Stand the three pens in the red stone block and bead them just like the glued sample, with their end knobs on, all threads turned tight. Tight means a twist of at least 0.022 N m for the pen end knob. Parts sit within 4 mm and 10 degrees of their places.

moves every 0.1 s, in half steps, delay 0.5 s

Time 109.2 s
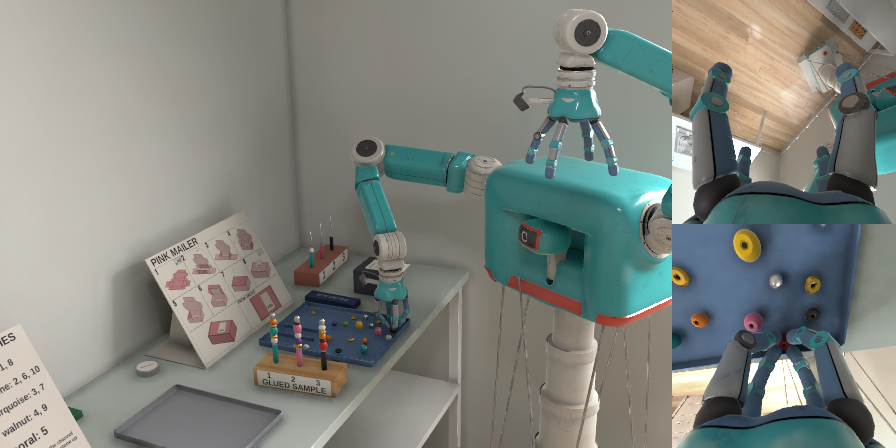C518 R525712696500600500599500516013t500487623i513500623m500513623r487500623e516615754 L594576558499600500424499565126t500573623i573500623m500427623r427500623e657558568

hold
R502496501t500496500i504500500m500504500r496500501
R502492501t500494500i506500500m500505499r494500500
R500492500t500495500i505500500r495500500
R500494500m500503500
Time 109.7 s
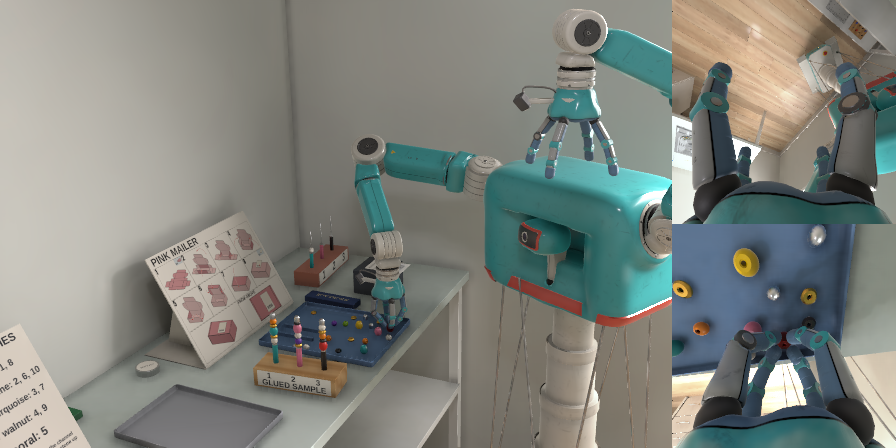C518 R523712698500600500599500516013t500487623i513500623m500514623r487500623e517615755 L594576558499600500424499565126t500573623i573500623m500427623r427500623e657558568

hold
hold
hold
R502498501500508500500
R500502500500516500500
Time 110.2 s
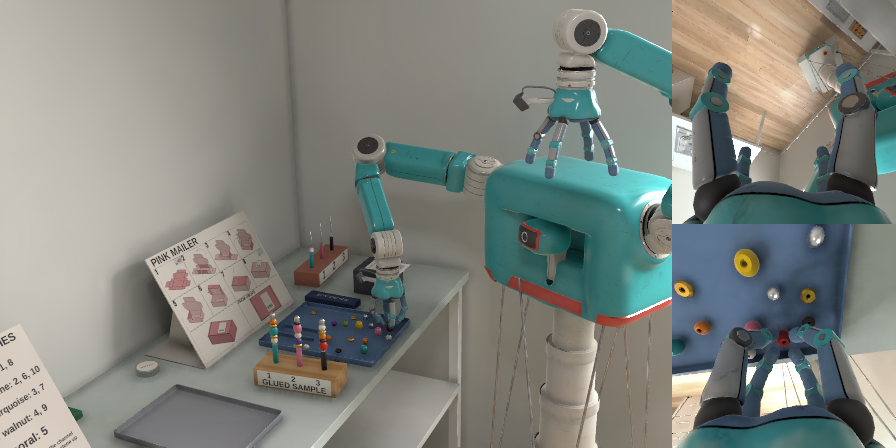C518 R523711698500600500599500516022t500482623i517500623m500517623r483500623e517614755 L594576558499600500424499565126t500573623i573500623m500427623r427500623e657558568

R500510500500514500500
R502516501t500504500i496500500m500496500r504500500
R502512501t500505500i495500500m500495500r505500500
Rt500505500i495500500m500495500r505500500
Rt500505500i494500500m500494500r505500500
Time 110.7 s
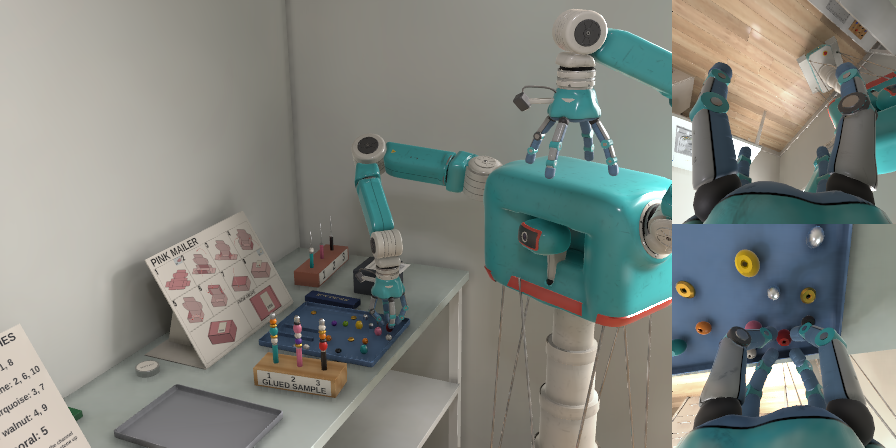C518 R523711698500600500599500514024t500481623i518500623m500518623r482500623e517614755 L594576558499600500424499565126t500573623i573500623m500427623r427500623e657558568

Rt500502499i497500499m500497499r503500499
Rt500506496i491500495m500491495r508500495
Rt500509494i486500491m500486491r514500492
Rt500511494i485500491m500485491r515500491
Rt500510495r514500492
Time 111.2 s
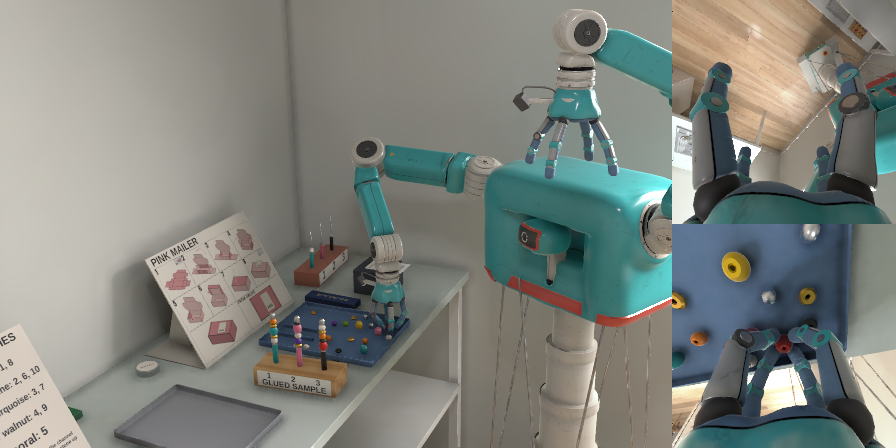C518 R523714698500600500600500507017t500485623i515500624m500515624r485500623e516616755 L594576558499600500424499565126t500573623i573500623m500427623r427500623e657558568

Ri486500493m500486493r514500493
hold
hold
R500482500
R500464500
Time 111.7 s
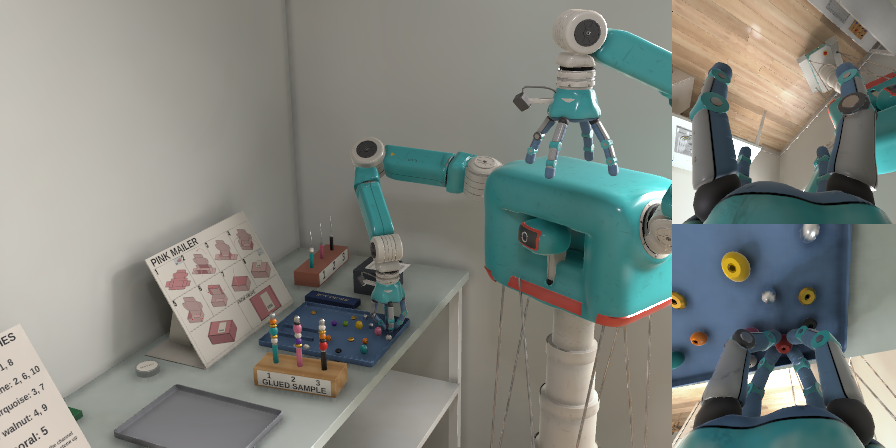C518 R523714698500600500600500508014t500486623i514500623m500514623r486500623e516616755 L594576558499600500424499565126t500573623i573500623m500427623r427500623e657558568

R498440506
R491422516
R475420542
R462426570
R452432589
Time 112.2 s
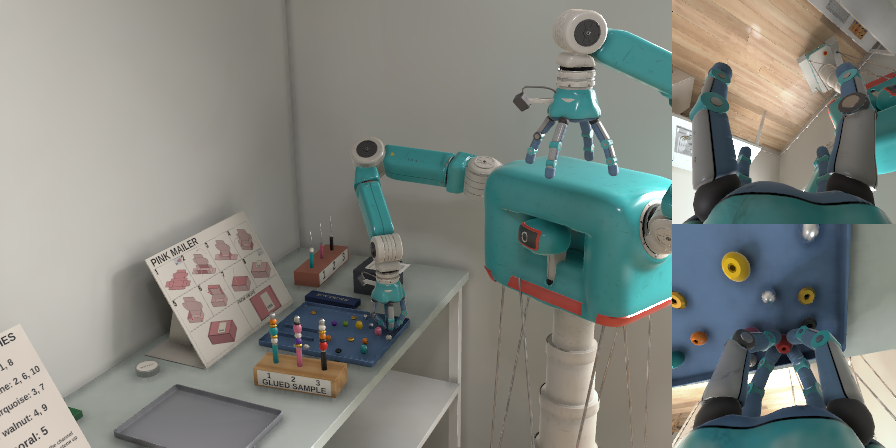C518 R523713698500600500600500508014t500487623i514500623m500514623r486500623e516616755 L594576558499600500424499565126t500573623i573500623m500427623r427500623e657558568

R447436598
R445440602499500502500
R447444605
R449450610
R450454612
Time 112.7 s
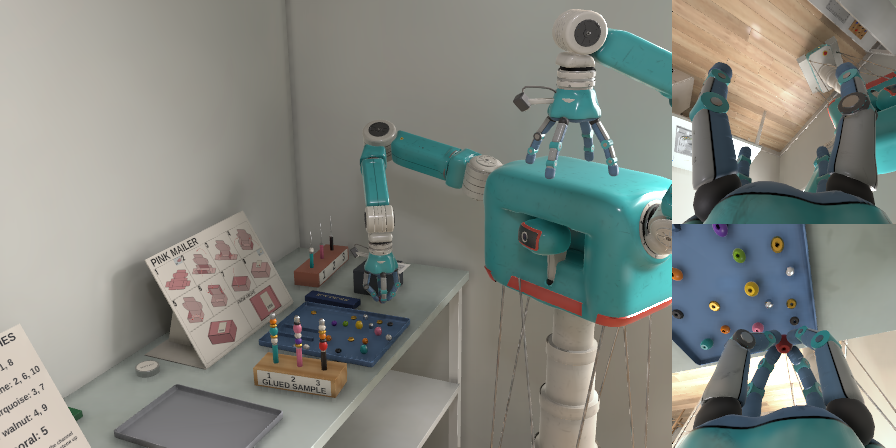C518 R518694706500600500600500508014t500487623i514500623m500514623r486500623e526606769 L594576558499600500424499565126t500573623i573500623m500427623r427500623e657558568

R454460613502502501500e551508531
R457464617e544512527
R459470619e535508520
R464478623500500500500e525502513
R469484625e520506511
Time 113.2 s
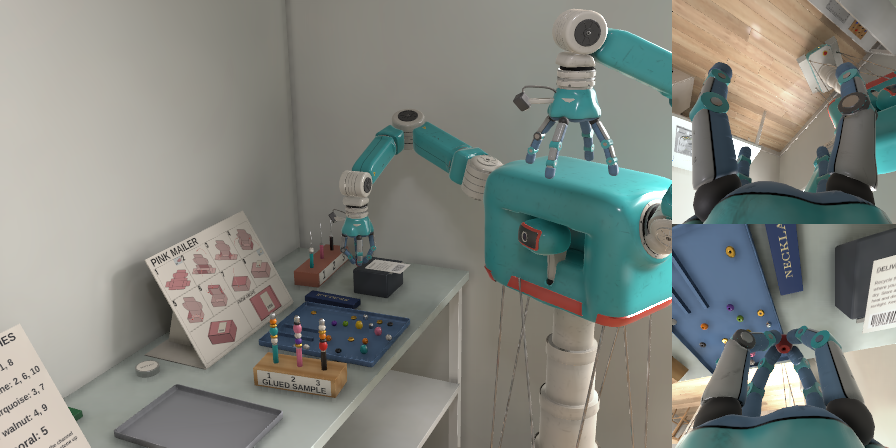C518 R504679735500600500600500507014t500487623i514500623m500514623r486500623e547603789 L594575558499600500424499565126t500573623i573500623m500427623r427500623e657558568

R473486626
R475490627502500501500
R481496628 L500498500
R483498629
R485496628
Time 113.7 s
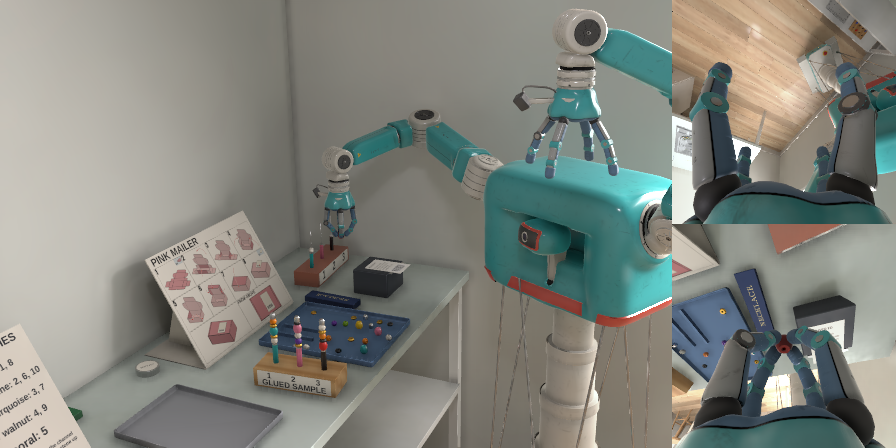C518 R493671767500600500600500506014t500487623i514500623m500514623r486500623e559605795 L594575558499600500424499565126t500573623i573500623m500427623r427500623e657558568

R489498623502502501500
R492498609
R495496580
R496494549
R498496525
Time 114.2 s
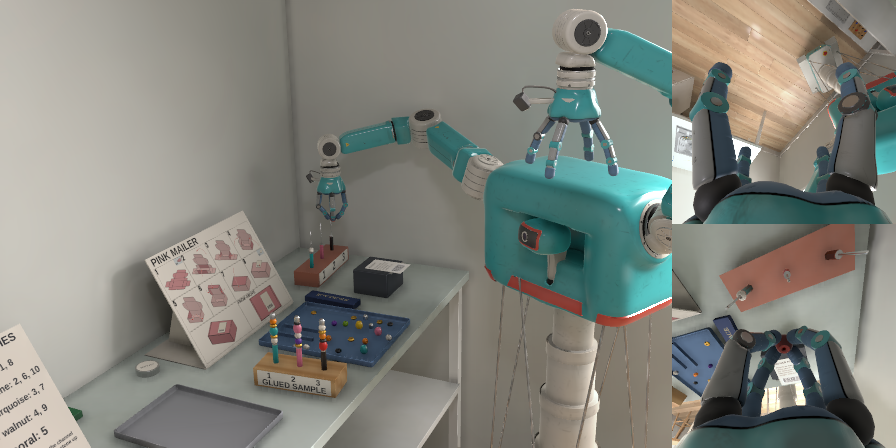C518 R487669801500600500600500505014t500487623i514500623m500514623r486500623e559605795 L594576558499600500424499565126t500573623i573500623m500427623r427500623e657558568

hold
hold
hold
hold
hold
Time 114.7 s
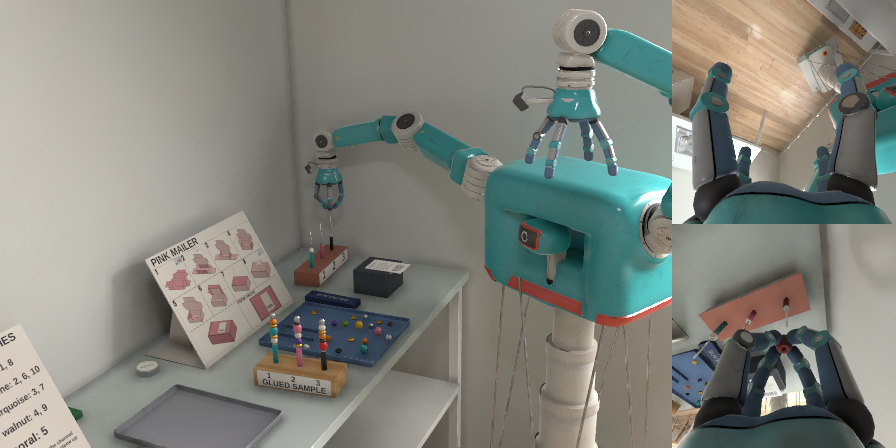C518 R485669826500600500600500505014t500487623i514500623m500514623r486500623e547606789 L594576558499600500424499565126t500573623i573500623m500427623r427500623e657558568

hold
R501510498
R501520496
R501522498
R503520499
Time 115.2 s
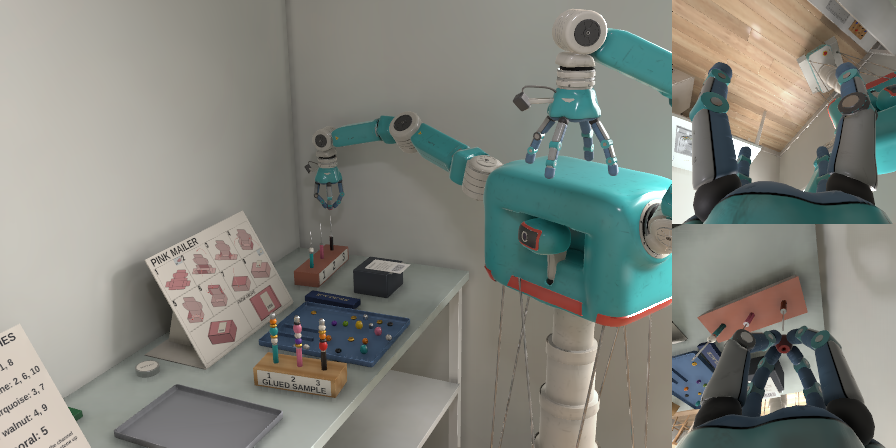C518 R485669827500600500600500505014t500487623i514500623m500514623r486500623e546606789 L594575558499600500424499565126t500573623i573500623m500427623r427500623e657558568

R501516498
R502512501
hold
R502500501
hold
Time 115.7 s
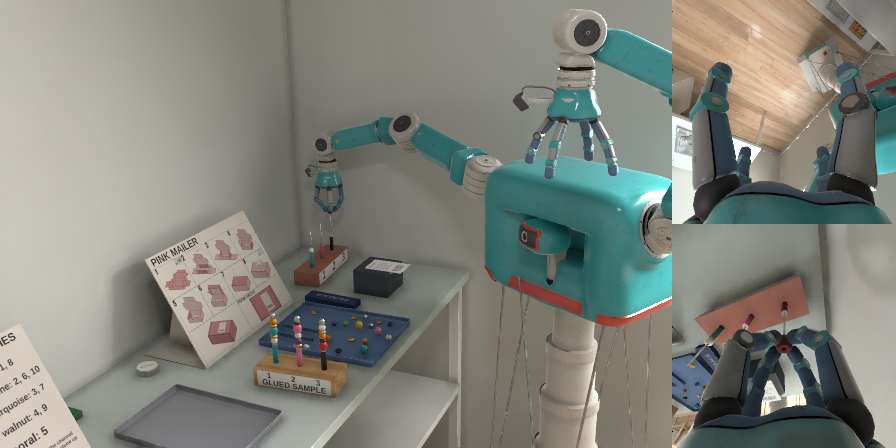C518 R485673826500600500600500505014t500487623i514500623m500514623r486500623e546606789 L594576558499600500424499565126t500573623i573500623m500427623r427500623e657558568

hold
R500514500
R499530502
R501548504e482518492
R501558504e479526493
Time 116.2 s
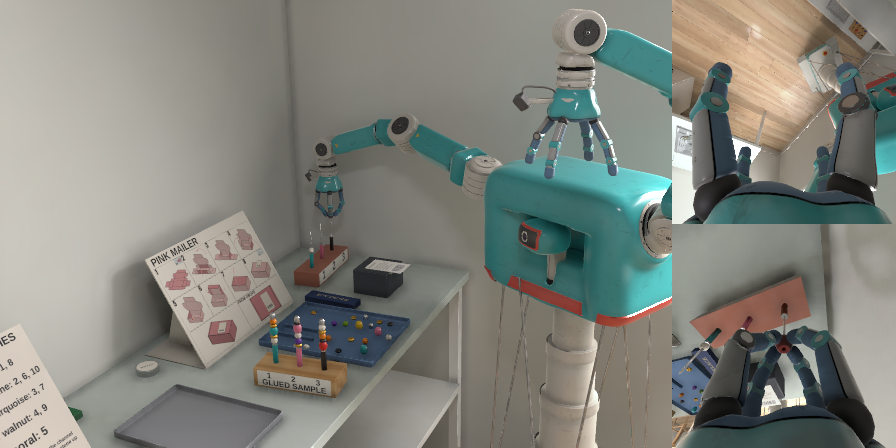C518 R485676826500600500600500505014t500487623i514500623m500514623r486500623e545607788 L594575558499600500424499565126t500573623i573500623m500427623r427500623e657558568

R501554504
R501538503
R502518501
hold
hold
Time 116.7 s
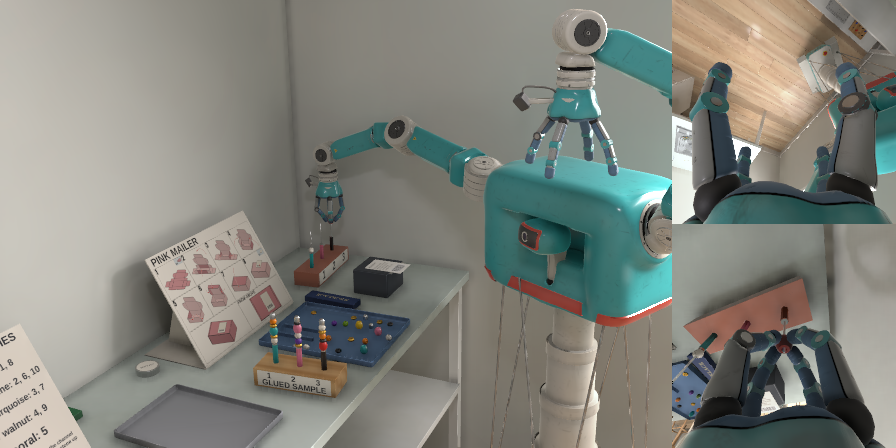C518 R485682826500600500600500505014t500487623i514500623m500514623r486500623e543609787 L594576558499600500424499565126t500573623i573500623m500427623r427500623e657558568

hold
Rt500507497i489500495m500489495r511500495
Rt500502499i496500498m500496498r504500498
Rt500499500i501500500m500501500r499500500
Rt500498500i502500500m500502500r498500500
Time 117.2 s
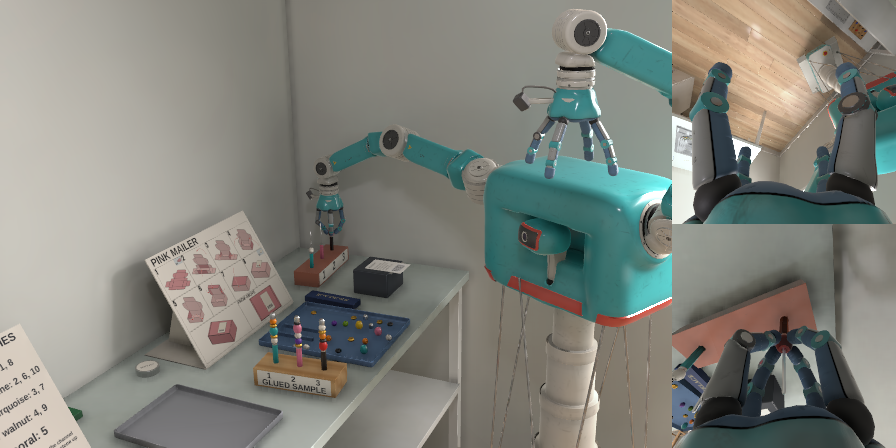C518 R485691827500600500600500505014t500487623i514500623m500514623r486500623e540613786 L594576558499600500424499565126t500573623i573500623m500427623r427500623e657558568

Rt500497500i503500500m500503500r497500500
Rt500497500i503500500m500503500r497500500
hold
Rt500498500i502500500m500502500r498500500
Ri502500500m500502500r498500500
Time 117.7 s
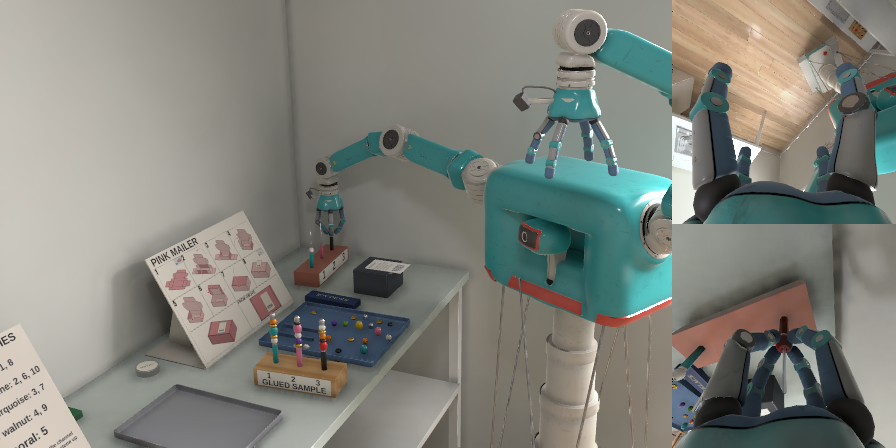C518 R485691827500600500600500505016t500485623i515500623m500515623r485500623e540613786 L594576558499600500424499565126t500573623i573500623m500427623r427500623e657558568

R500494500
R500486500t500499500
R500464500
R500442500
R502420501
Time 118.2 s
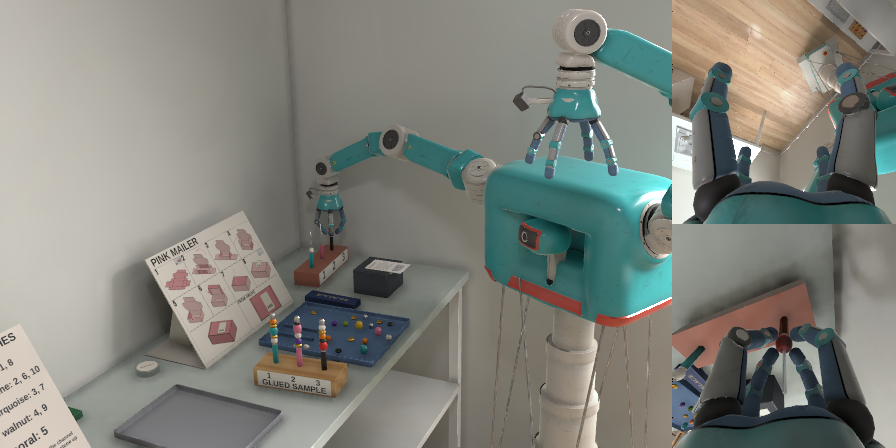C518 R485691827500600500600500505023t500482623i518500623m500518623r482500623e540613786 L594576558499600500424499565126t500573623i573500623m500427623r427500623e657558568

R500410500
R500428500
R500454500
R500478500
R500492500
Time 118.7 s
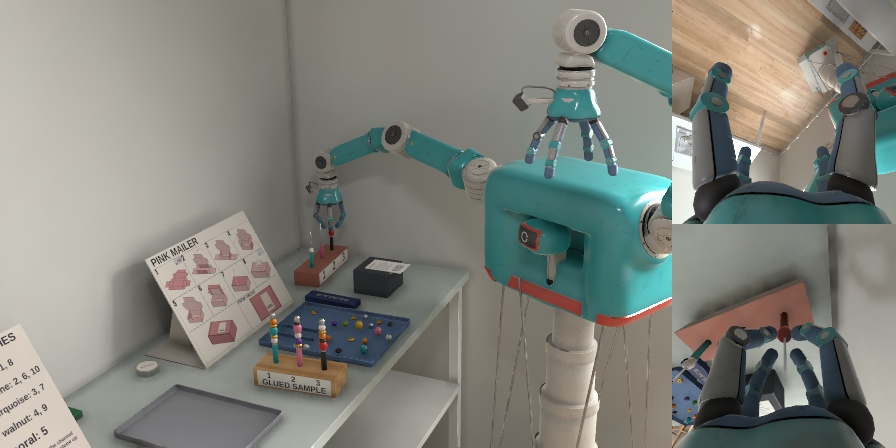C518 R485684827500600500600500505026t500480623i519500623m500520623r481500623e542610787 L594576558499600500424499565126t500573623i573500623m500427623r427500623e657558568

hold
hold
Ri501500500r499500500
Rt500492503i511500503m500508503r489500503
Rt500475505i535500504m500525505r465500505
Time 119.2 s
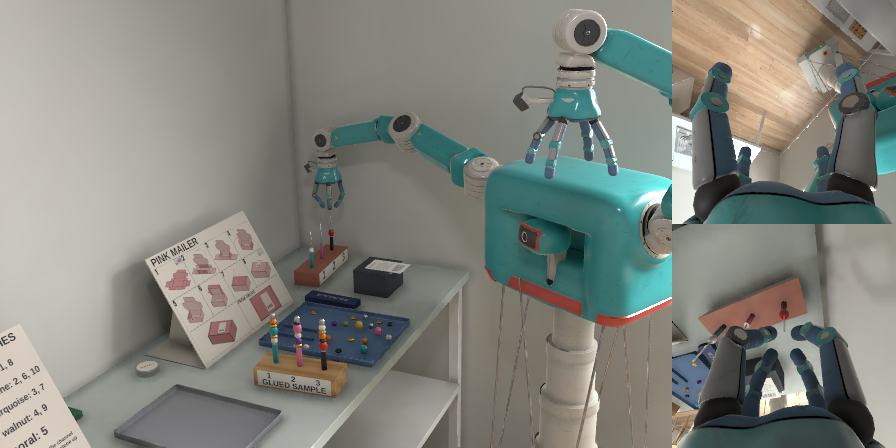C518 R485669827500600500600500505026t500480623i520500623m500520623r481500623e546606789 L594576558499600500424499565126t500573623i573500623m500427623r427500623e657558568

Rt500462503i554500498m500542502r446500498
Rt500458498i560500487m500545497r440500487
Rt500470496i541500486r458500485
Rt500483496i522500489
Ri511500492m500507498r489500493
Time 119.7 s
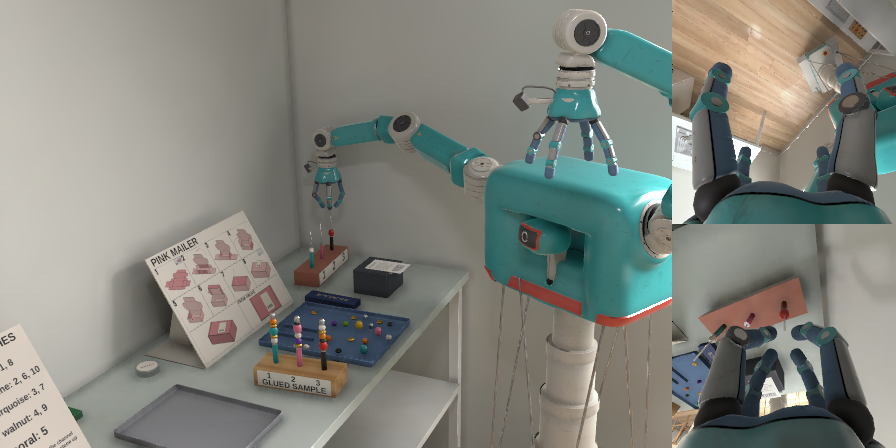C518 R485669827500600500600500505029t500479624i522500624m500521624r479500624e546606789 L594576558499600500424499565126t500573623i573500623m500427623r427500623e657558568

Ri510500492r491500493
R503498499t500504499i507500494m500496499
R503498484t500512500m500488500
R503498465
R504498432t500510500m500489500
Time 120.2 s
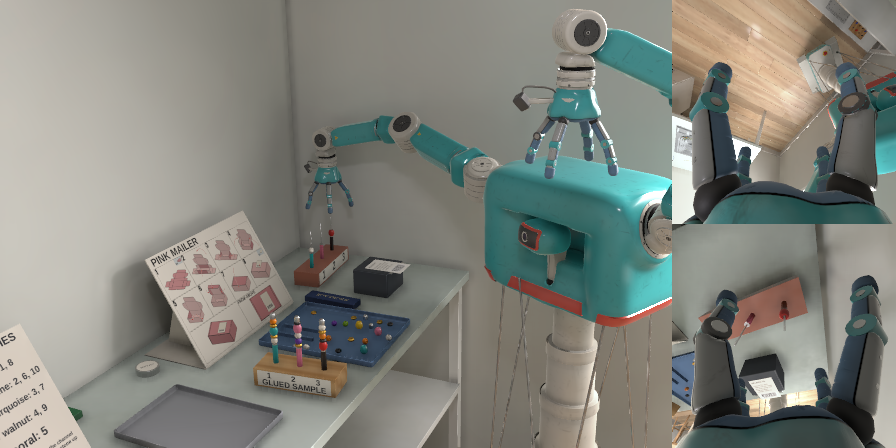C518 R485669827500600500600500505126t500430624i587500616m500570624r413500616e546606789 L594576558499600500424499565126t500573623i573500623m500427623r427500623e657558568

R504498398t500507500m500489500
R506496378m500489500
R507498370t500505500m500489500
R506500365498500499500t500506499m500489499
R506502365t500507499m500489496
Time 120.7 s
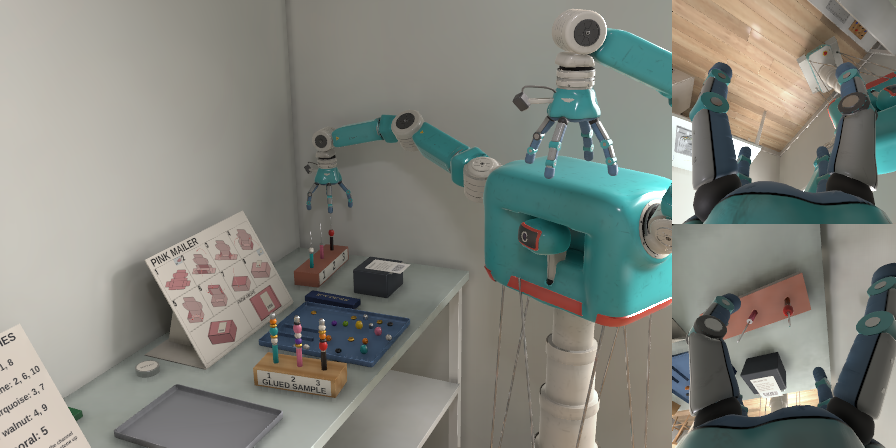C518 R485669823500600500600500505112t500438624i596500609m500563624r404500609e549604790 L594575558499600500424499565126t500573623i573500623m500427623r427500623e657558568

R508504366t500508500m500488493
R508508366t500508500m500487489
R508512368t500508498m500488491
R507518370t500508495m500489495
R507524370t500510492m500489498
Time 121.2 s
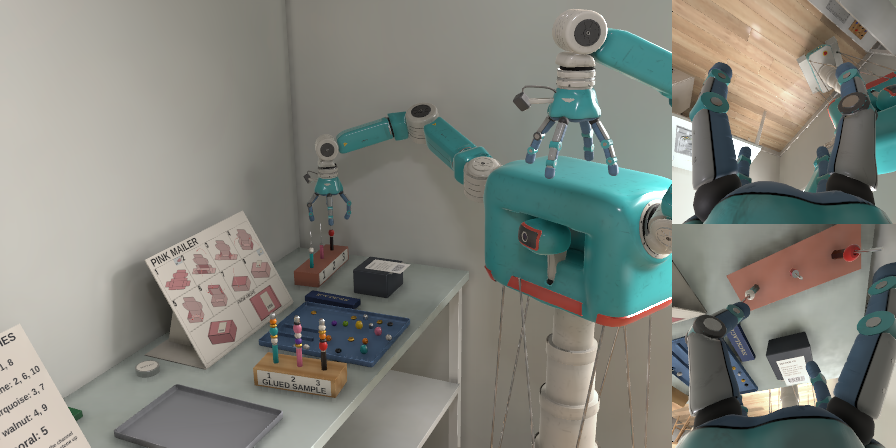C518 R486669791500600501600500505087t500447624i596500608m500547623r404500609e557600793 L594575558499600500424499565126t500573623i573500623m500427623r427500623e657558568

R507528370t500511490
R506532372t500511492
R506538373t500508496m500495500e429520441
R505544375t500506499
R506544378t500505500
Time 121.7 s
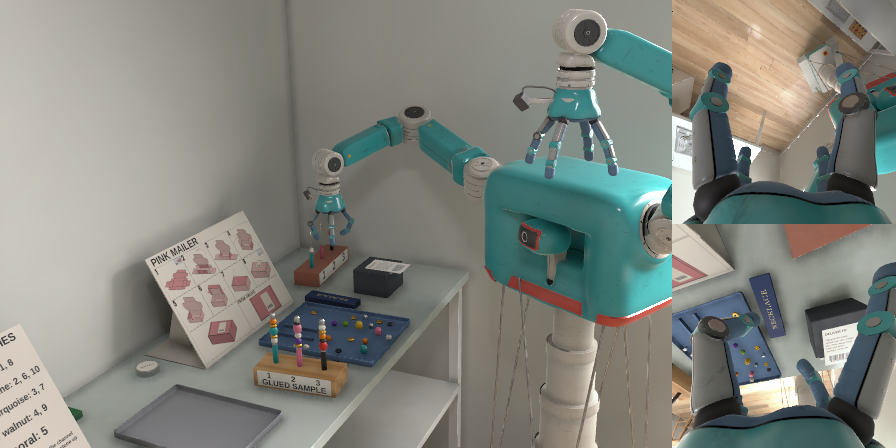C518 R487672755500600500600500505056t500460621i596500608m500529612r404500609e549602789 L594576558499600500424499565126t500573623i573500623m500427623r427500623e657558568

R508552380t500505500
R507556382t500502499m500499499
R507560384t500503499i499500501m500496498r501500500
R506562386t500503500i501500500m500499500r500500499
R505562394t500501500i500500501m500498499r500500499
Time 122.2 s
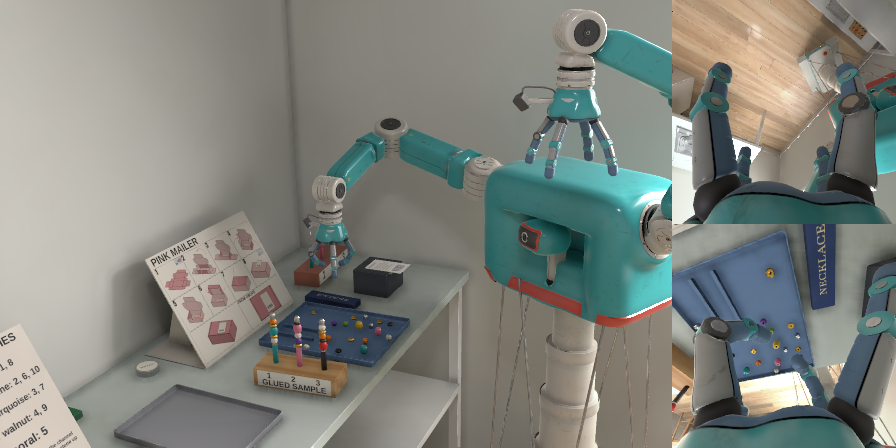C518 R488682720500600500600500505032t500474611i596500608m500519611r404500609e530607775 L594576558499600500424499565126t500573623i573500623m500427623r427500623e657558568

R505556407t500503498i497500503m500495497r502500502e476540408
R505540432t500502500i499500500m500502500r500500501
R504522457499500502500
R502512482i503500498m500504502r499500499
Ri502500498r499500499
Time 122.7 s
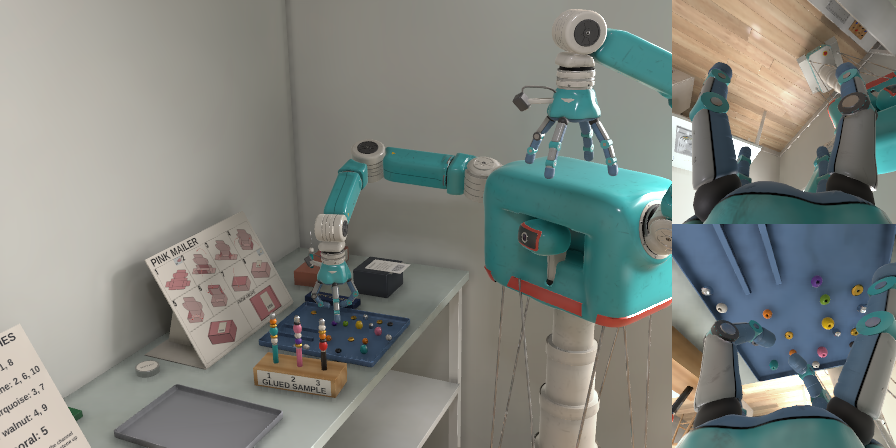C518 R490698687500600500600500505023t500480611i596500609m500516610r405500610e514619750 L594576558499600500424499565126t500573623i573500623m500427623r427500623e657558568

Ri503500497
Rr497500497
hold
Rr497500498
hold
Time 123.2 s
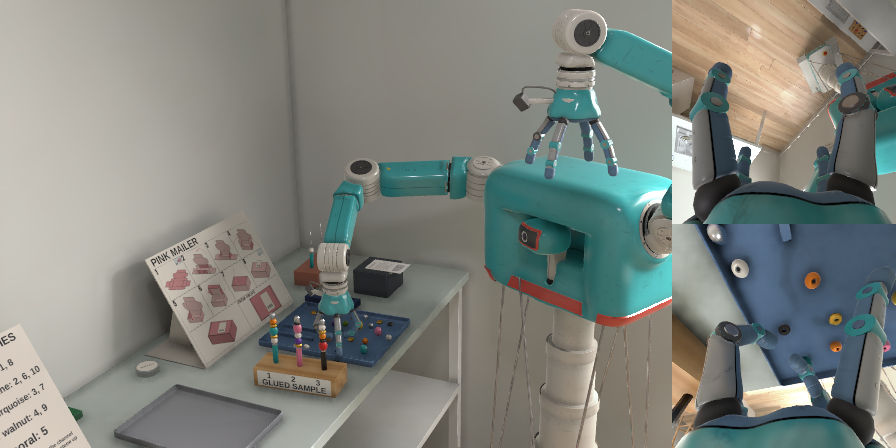C518 R490708671500600500600500504022t500482611i593500611m500517610r404500609e511626734 L594576558499600500424499565126t500573623i573500623m500427623r427500623e657558568

hold
R501508503r500500499
R501522503
R501538503
R501542503r500500501
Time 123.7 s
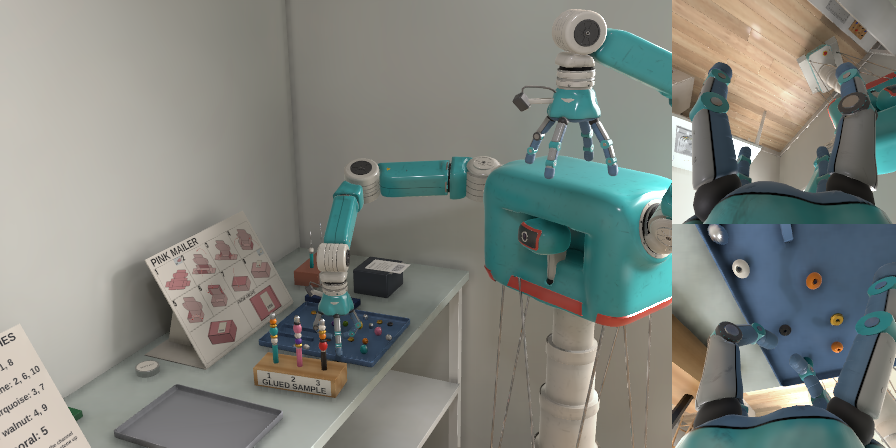C518 R490708671500600500600500504022t500482611i596500608m500518611r404500609e511626734 L594576558499600500424499565126t500573623i573500623m500427623r427500623e657558568

R501534503r501500501
R502520501t500504500m500496500r499500500
Rt500505500m500495500
R502502501r499500499
Rt500504501m500496501
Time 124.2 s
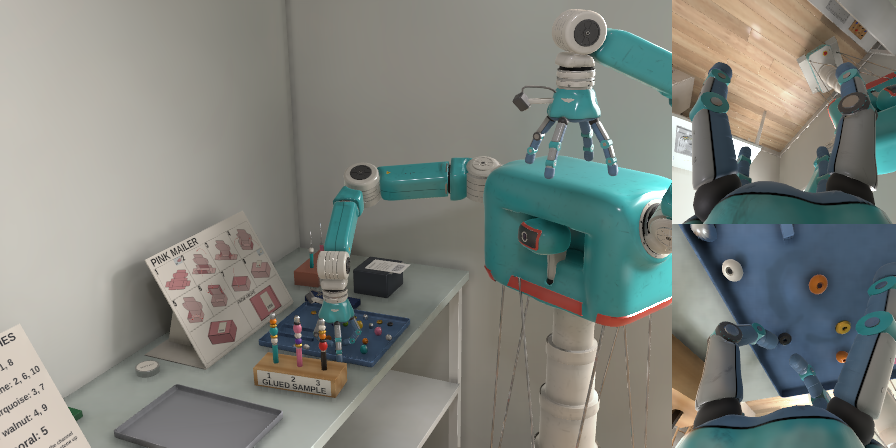C518 R490715671500600500600500504022t500482611i596500608m500518611r405500608e511629733 L594576558499600500424499565126t500573623i573500623m500427623r427500623e657558568

Rt500499500m500500501
Rt500500499i498500502m500497498r501500500
Rt500501498i495500504m500495497r503500502
Rm500496498r504500503
Rt500502500i495500504r504500503
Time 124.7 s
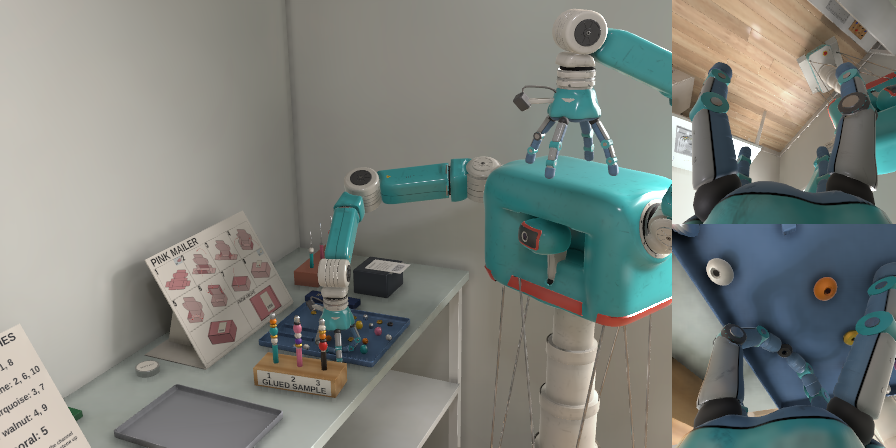C518 R490718671500600500600500504014t500487610i596500608m500514610r404500609e511632732 L594575558499600500424499565126t500573623i573500623m500427623r427500623e657558568

Ri495500504
hold
Rt500502499i495500504r502500501
hold
hold
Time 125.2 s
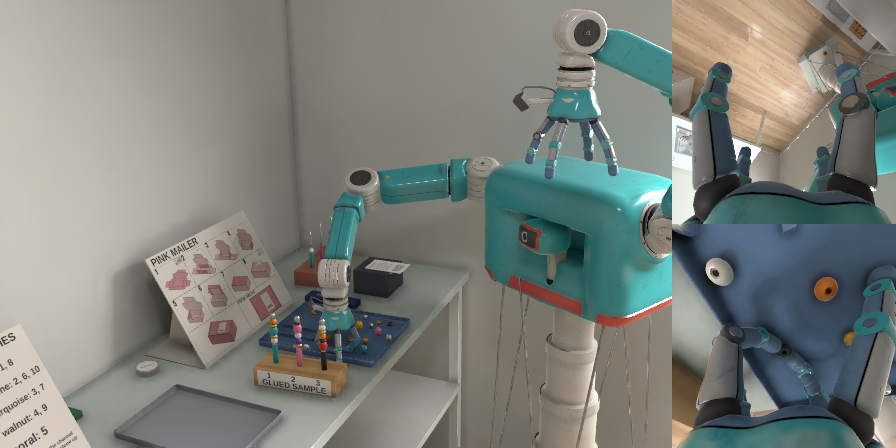C518 R490719671500600500600500504012t500487609i593500611m500512610r410500614e511632732 L594576558499600500424499565126t500573623i573500623m500427623r427500623e657558568

hold
hold
hold
hold
hold
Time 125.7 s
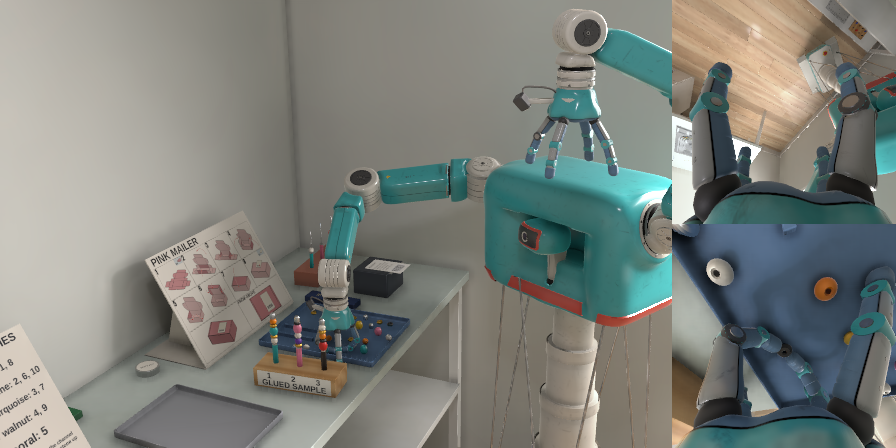C518 R490718671500600500600500504012t500487610i593500612m500512610r412500615e511632732 L594576558499600500424499565126t500573623i573500623m500427623r427500623e657558568

Rt500503499i495500504m500496498
hold
hold
hold
hold
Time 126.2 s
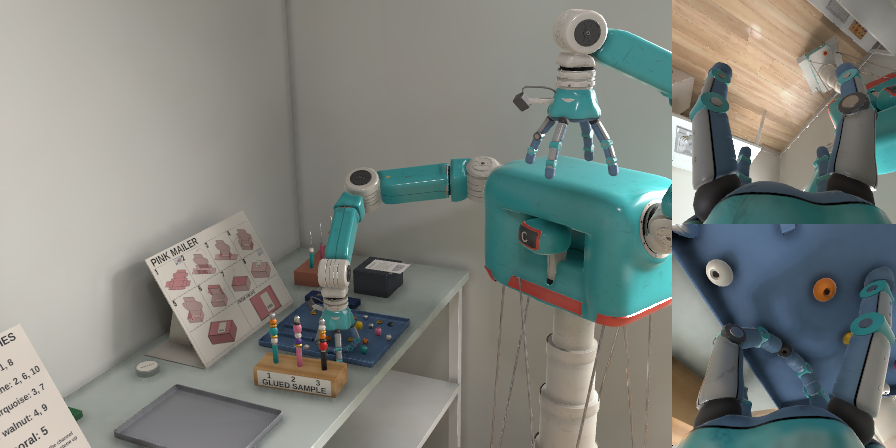C518 R490718671500600500600500504012t500487610i592500612m500512610r413500616e511632732 L594576558499600500424499565126t500573623i573500623m500427623r427500623e657558568

hold
hold
hold
hold
hold
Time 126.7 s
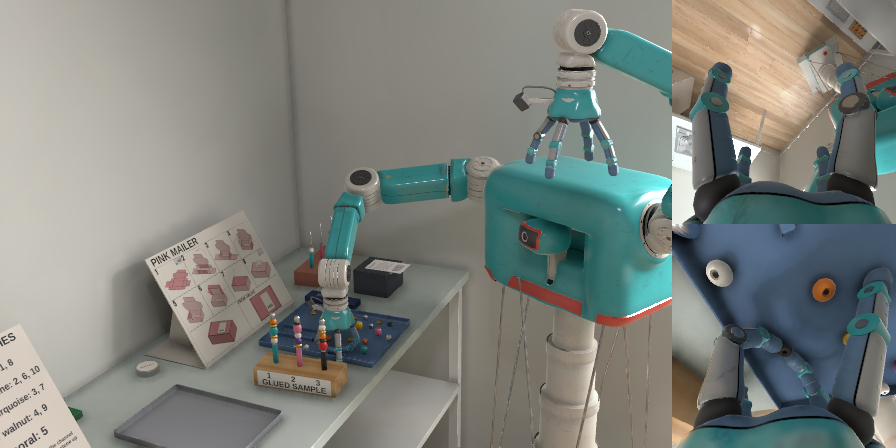C518 R490718671500600500600500504012t500488610i592500612m500512610r413500616e511632732 L594576558499600500424499565126t500573623i573500623m500427623r427500623e657558568

R501492503
R501480504i495500504
R501456503m500496499r499500499
R502434507t500502499m500497499r496500497
R499424534i501500499
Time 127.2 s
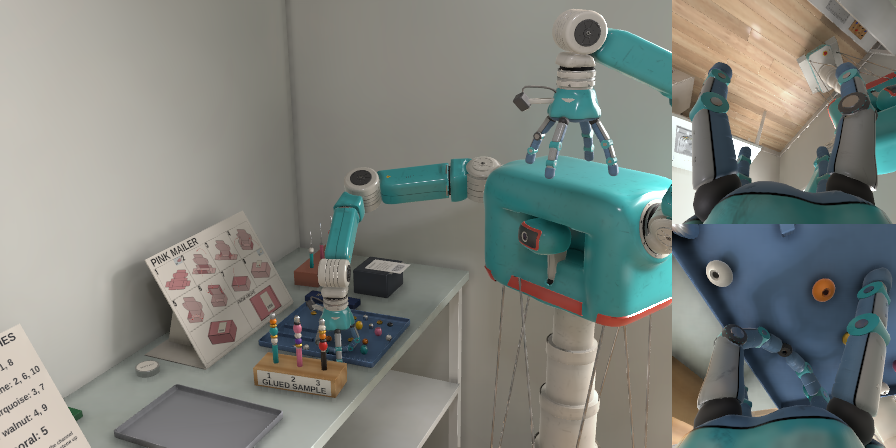C518 R490718671500600500600500504012t500488610i592500613m500512610r413500616e511632732 L594576558499600500424499565126t500573623i573500623m500427623r427500623e657558568

R497424566r494500496
R497430598i502500498
R498434615
R497440623i504500497m500498499
R497444625r498500498
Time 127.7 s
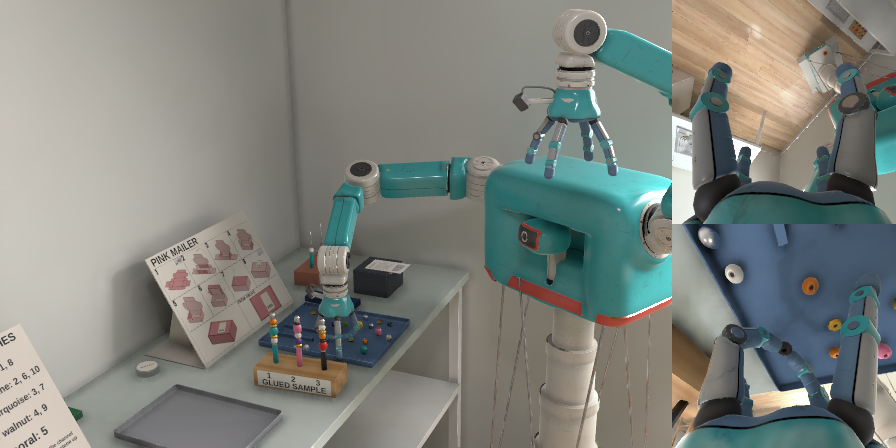C518 R490708673500600500600500505011t500487611i587500616m500512611r416500618e511627735 L594576558499600500424499565126t500573623i573500623m500427623r427500623e657558568

R496450627
R495452629
R495456631
R495460631
R494464633
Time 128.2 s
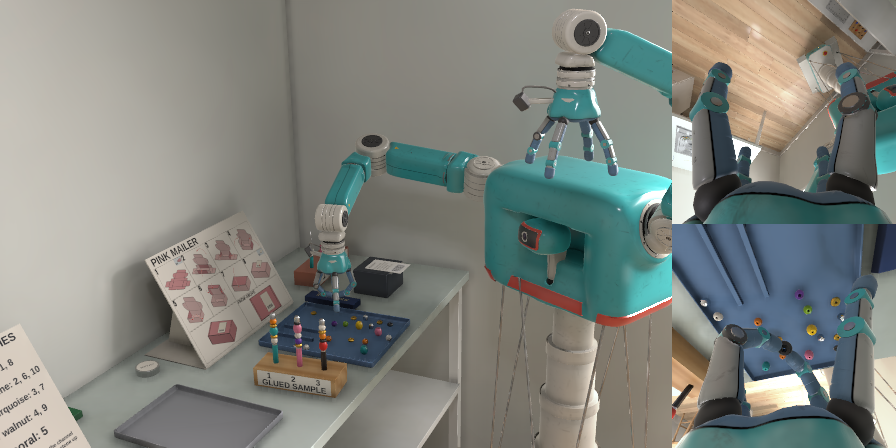C518 R489691701499600500600501505011t500488611i586500617m500512611r411500615e519614760 L594576558499600500424499565126t500573623i573500623m500427623r427500623e657558568

R496468633
R495474635
R495480635e553490530
R495484635
R494488635
